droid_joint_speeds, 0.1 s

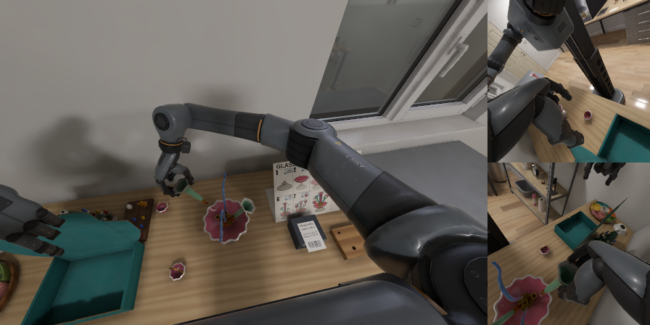R joints 79 17 -71 62 -79 81 132, 465 128 340, -7 -34 -94, -32 90 -31, 35, tips 17 20 123, 26 74 124, 6 69 124, -13 42 56. L joints 42 124 -50 122 150 -84 -110, 321 387 415, -1 0 -100, 46 89 0, 47, tips 17 -3 124, 27 -89 125, 6 -44 75, -13 -40 66. Torso joints 825. Base. Head -10 48. Camera 128 -12 798, 66 -12 -74, -18 -98 0

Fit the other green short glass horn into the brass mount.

[-0.24, -0.12, -0.24, -0.19, -0.19, -0.33, 0.12, 0.79, 0.000, 0.000, 0.000, 0.000, 0.000, 0.000, 0.000, 0.000, 0.000, 0.000, 0.000, 0.000, -0.01, -0.01, -0.01, -0.02, 0.00, 0.00, -0.02, 0.51, 0.000, 0.000, 0.000, 0.000, 0.000, 0.000, 0.000, 0.000, 0.000, 0.000, 0.000, 0.000, 0.001, 0.000, 0.000, 0.00, 0.00, 0.00]
